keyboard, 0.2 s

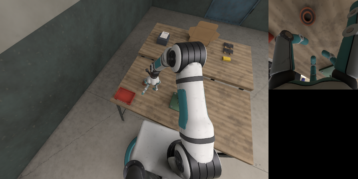R 154 863 530, 0 100 0, 90 0 -43, 54, tips 0 -35 136, 113 -36 129, 21 28 136, -20 28 136, -113 -37 129. Camera 923, 0 87 50, 100 0 0

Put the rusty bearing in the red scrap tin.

> a14 w16 x1
